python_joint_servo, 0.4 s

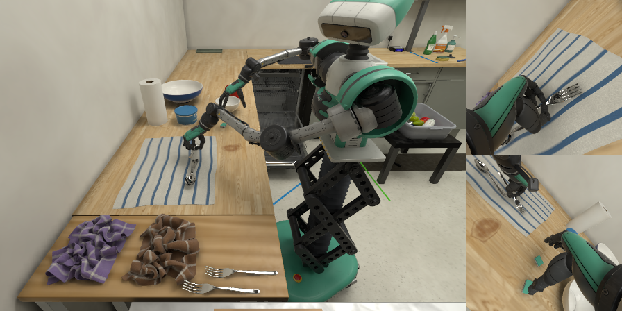R joints 87 92 -93 125 -107 49 -158, 422 -322 1040, -1 0 -100, 96 27 -1, 96, tips 15 -12 123, 21 106 124, 4 106 125, -13 107 122, -28 104 102. L joints 59 -5 -62 57 13 -75 55, 595 -67 939, 1 9 -100, -100 -3 -1, 0, tips 17 -37 106, 19 -53 108, 6 -45 65, -10 -43 57, -22 -41 52. Torso joints 355. Base. Camera 397 856 1557, 2 -82 -57, -100 -2 -1
right.servo_j([1.516, 1.614, -1.621, 2.176, -1.875, 0.850, -2.750])
right.gripper.move(0.096)
right.move_thumb(0.015, -0.012, 0.123)
right.move_index(0.021, 0.106, 0.124)
right.move_middle(0.004, 0.106, 0.125)
right.move_ring(-0.013, 0.107, 0.122)
right.move_little(-0.028, 0.104, 0.102)
left.servo_j([1.028, -0.080, -1.090, 0.994, 0.227, -1.317, 0.964])
left.gripper.move(0.000)
left.move_thumb(0.017, -0.037, 0.106)
left.move_index(0.019, -0.053, 0.108)
left.move_middle(0.006, -0.045, 0.065)
left.move_ring(-0.010, -0.043, 0.057)
left.move_little(-0.022, -0.041, 0.052)
torso.move(0.355)
base.move(0.000, 0.000, 0.000)

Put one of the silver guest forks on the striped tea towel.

right.servo_j([1.514, 1.613, -1.623, 2.175, -1.878, 0.847, -2.749])
left.servo_j([1.127, -0.111, -1.141, 0.820, 0.492, -1.274, 0.905])
left.move_thumb(0.018, -0.041, 0.104)
left.move_index(0.019, -0.051, 0.107)
left.move_little(-0.021, -0.041, 0.052)
torso.move(0.357)
